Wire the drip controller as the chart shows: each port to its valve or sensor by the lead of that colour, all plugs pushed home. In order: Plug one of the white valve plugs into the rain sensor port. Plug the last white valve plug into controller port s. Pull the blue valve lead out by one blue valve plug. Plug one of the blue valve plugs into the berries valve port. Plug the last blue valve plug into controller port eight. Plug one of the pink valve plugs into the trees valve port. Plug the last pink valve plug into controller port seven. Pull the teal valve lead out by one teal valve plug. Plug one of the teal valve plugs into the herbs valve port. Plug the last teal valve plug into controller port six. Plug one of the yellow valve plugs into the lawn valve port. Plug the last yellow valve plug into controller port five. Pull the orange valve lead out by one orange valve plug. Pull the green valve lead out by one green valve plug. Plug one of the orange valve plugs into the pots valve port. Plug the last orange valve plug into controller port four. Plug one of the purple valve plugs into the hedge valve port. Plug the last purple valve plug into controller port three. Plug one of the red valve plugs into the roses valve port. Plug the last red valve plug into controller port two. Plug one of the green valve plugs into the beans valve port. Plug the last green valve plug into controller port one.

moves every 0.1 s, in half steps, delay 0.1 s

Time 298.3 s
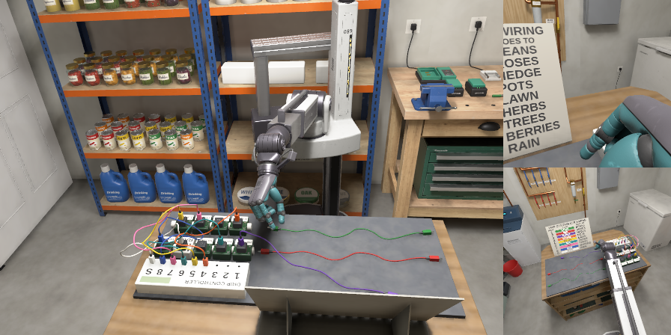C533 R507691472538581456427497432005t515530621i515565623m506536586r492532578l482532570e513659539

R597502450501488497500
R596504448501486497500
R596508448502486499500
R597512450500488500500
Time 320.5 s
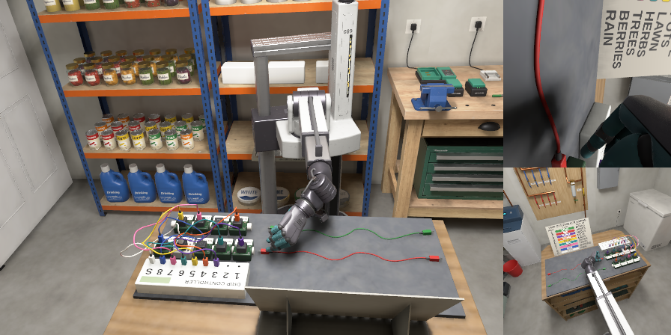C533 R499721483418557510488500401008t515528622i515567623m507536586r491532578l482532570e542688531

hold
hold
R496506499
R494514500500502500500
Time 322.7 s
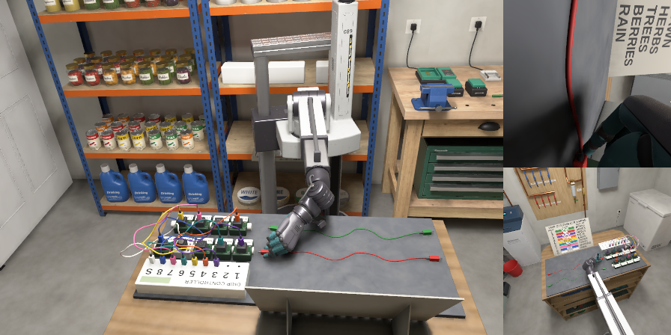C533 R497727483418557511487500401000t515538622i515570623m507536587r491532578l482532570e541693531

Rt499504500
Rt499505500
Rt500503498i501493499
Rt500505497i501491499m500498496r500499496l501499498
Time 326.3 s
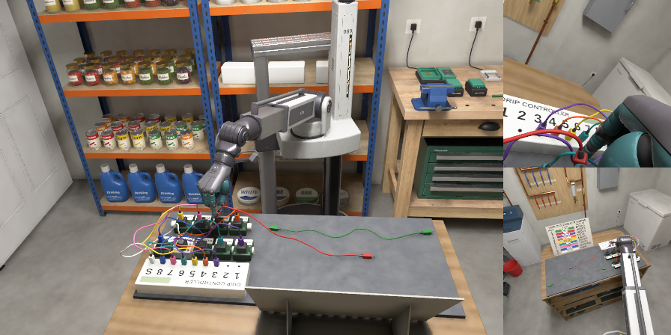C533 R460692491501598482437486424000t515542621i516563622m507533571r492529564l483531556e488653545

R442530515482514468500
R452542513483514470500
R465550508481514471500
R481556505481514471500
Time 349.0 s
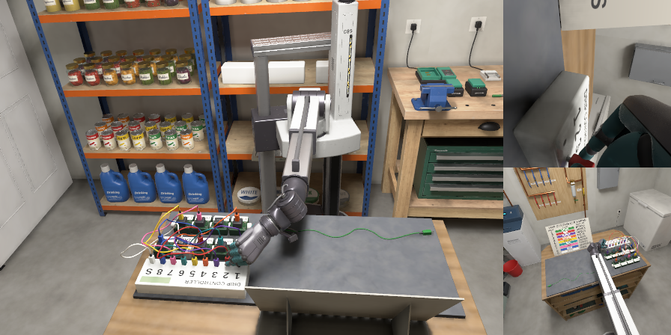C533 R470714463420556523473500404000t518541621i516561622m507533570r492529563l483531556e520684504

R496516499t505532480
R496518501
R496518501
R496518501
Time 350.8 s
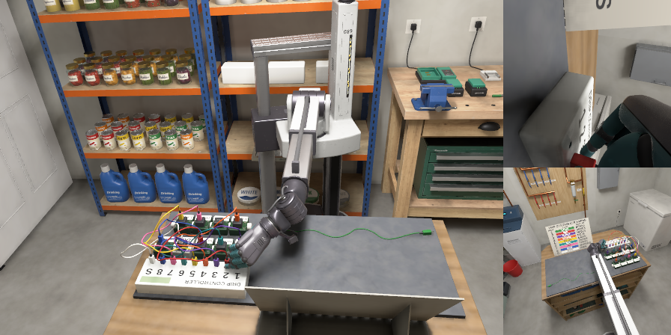C533 R470716463420556523473501404000t515539621i515565623m507533570r492529564l483531556e520685504

R499500496t500489500i500506501m500500503r500500503l500500502
R499500496t500488500i500504500m500502511r499501510l500500508
Rt500493500i500501500m500501507l500500509
Ri500498500m500503511r499502509l500501510
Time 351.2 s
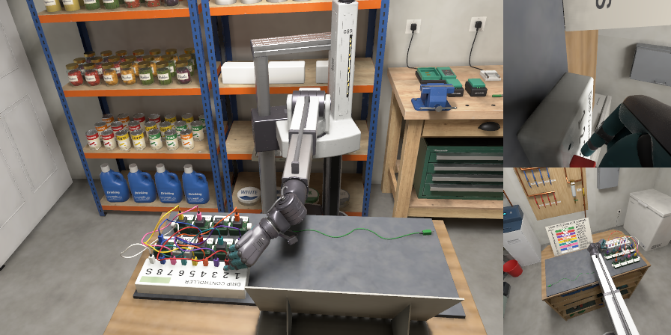C533 R470716462420556523473501404006t515530621i515570623m507533573r492529567l483531559e520685503

Rt500501501i500497500r499502505
R502498499i500499500m499502508r500501504l500502506
R506482498t500500501i500499500
R514462497t501507498i501492499m500500501r500500499l500501501
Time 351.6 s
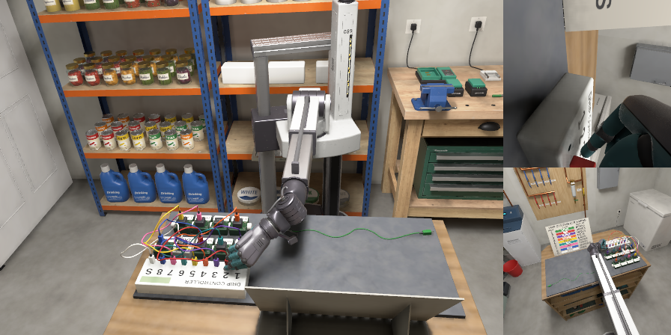C533 R470716462420556523473501404008t515528622i515567623m507535584r491531577l482531568e520685503

R527434499t500501500i500498500m500501501r500500499l500500501
R542414504l500500501
R559416523
R571432543t500499500
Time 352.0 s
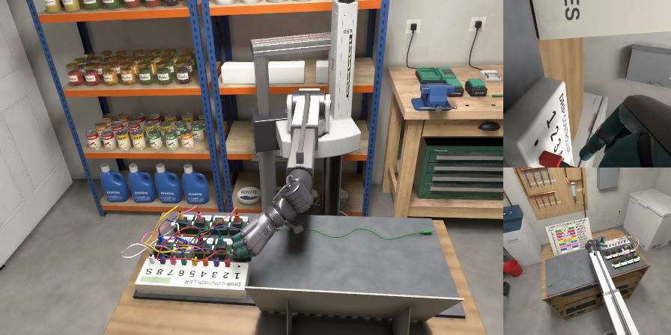C533 R475703462420556523473501404005t515530622i516564623m506536587r491531578l482532570e525674503

R579452559
R581470571500500500500
R581486577
R580496580
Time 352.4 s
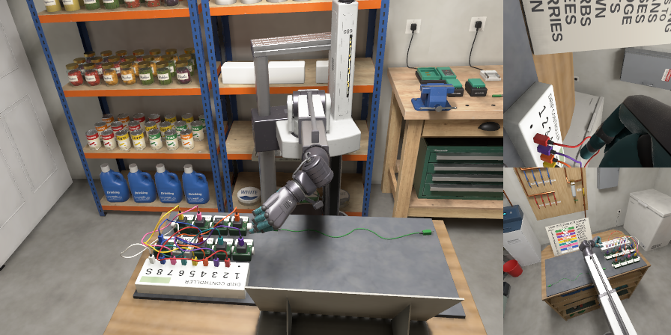C533 R491692474420556522474500404006t515530622i515565623m506537587r491532578l482532570e538664515

R576504581
R573514584
R564532583501500497500
R550552580
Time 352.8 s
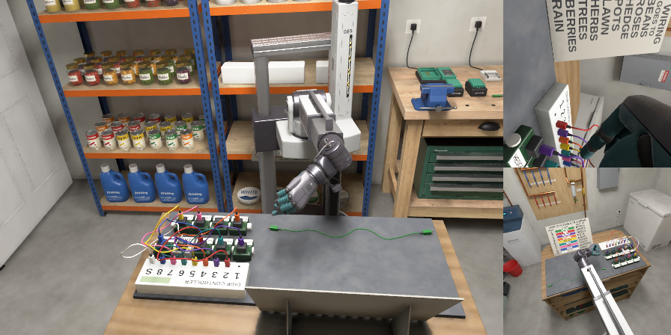C533 R507692491420556521474500403007t515530622i515565623m506537587r491532578l482532570e552665533

R522574567
R495592551
R474594533
R464586519499500498500
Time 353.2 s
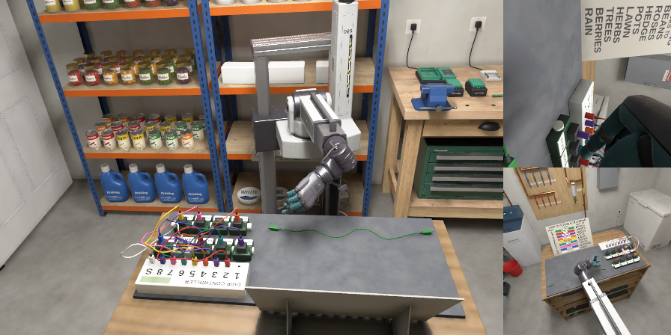C533 R513706506420556521474500403007t515530622i515565623m506537587r491532578l482532570e556677547

R469564509499498498500
R480542503
R490520502
hold
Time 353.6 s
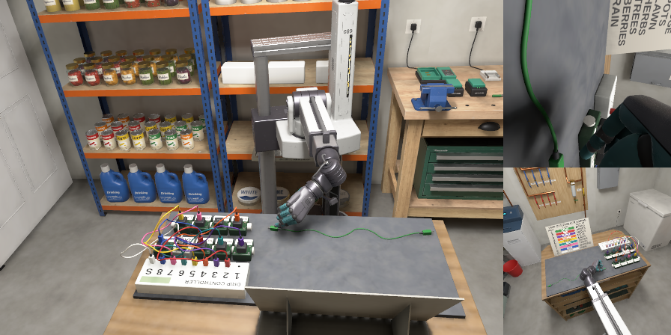C533 R507720509420557520475500403007t515530622i515565623m506537587r491532578l482532570e551689551

hold
R499500498
R499502498
hold
hold
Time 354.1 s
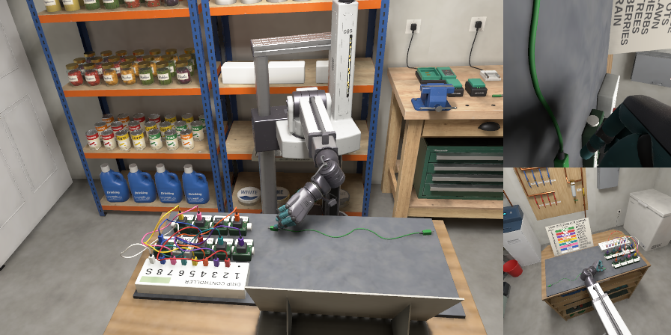C533 R507721509420557520475500403007t515530622i515565623m506537587r491532578l482532570e551689551

R499502498
hold
hold
hold
R494510500500502500500
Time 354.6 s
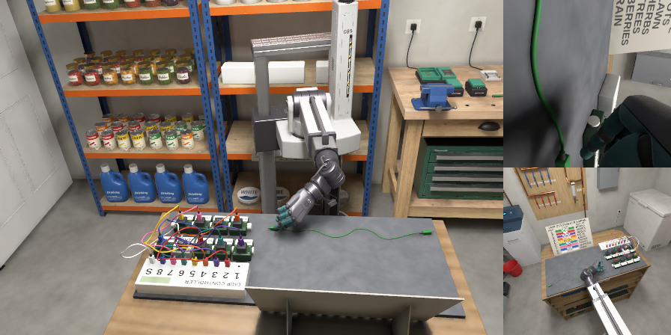C533 R507722509420557520475500403007t515530622i515565623m506537587r491532578l482532570e551689551

R489522500
R491524499502504499500
R496520499
R497512499
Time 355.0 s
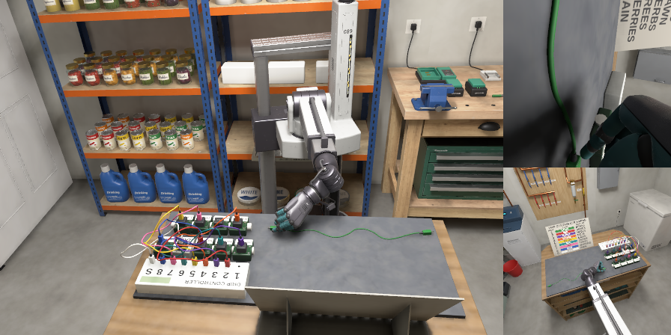C533 R505725509421557522473500404007t515530622i515565623m506537587r491532578l482532570e550692550

hold
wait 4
R499498498
hold
hold
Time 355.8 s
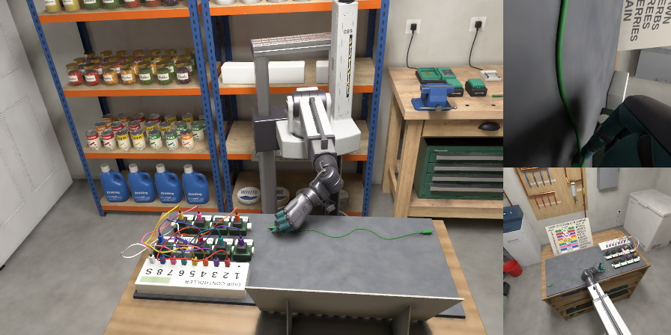C533 R505726509421557523473501404007t515530622i515565623m506537587r491532578l482532570e550693550

hold
Rt500503500i500496499
Rt500505500i501495499
Ri501497499
Rt500504500i500502500
Rt500504500i499504501
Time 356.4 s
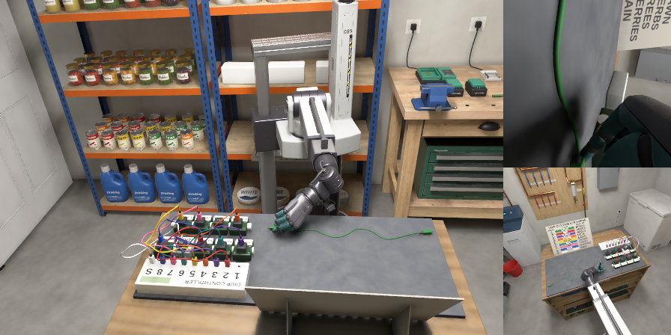C533 R505726509421557523473501404000t515533622i516561622m506537587r491532578l482532570e550693550

Rt500504500i499504501
Rt500504500i499507501
Rt500504500
Rt500504500
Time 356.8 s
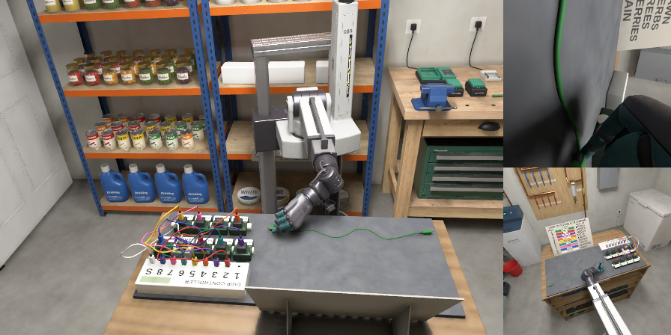C533 R505726509421557523473501404000t515537622i515566623m506537587r491532578l482532570e550693550

Rt500504500
Rt500504500
Rt500501499i501495500
Rt500504498i501491499m500498497r500499497l501500498
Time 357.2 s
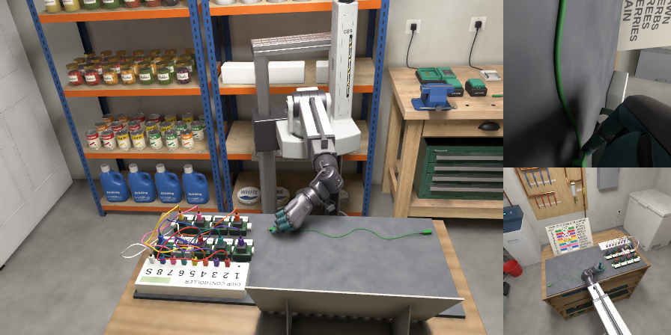C533 R505726509421557523473501404000t515540623i515570623m506537587r491532578l482532570e550693550

Rm500498496r500499496l501500497
Rt501510496i501489498m500498496l501499497
Rt503524488i504477493m500498496r500499496l501499497
Rt505534479i506465486m501498496r500499496l501499496
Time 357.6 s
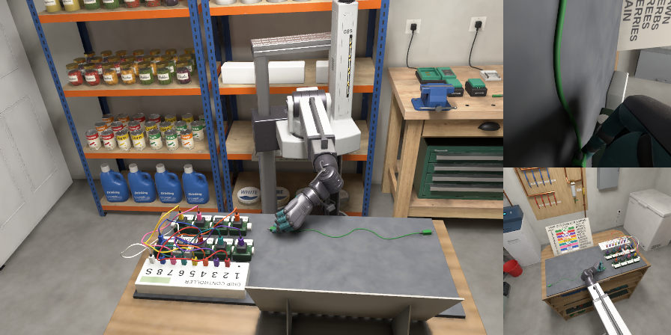C533 R505726509421557523473501404000t516540622i515564623m506536585r492531575l482532567e550693550

Rt505534479i506465485m501498496r500499496l502500496
Rm501498496r500499496l502500496
Rm500498496r500499496l501500496
Rm500498496r500499496l501500497
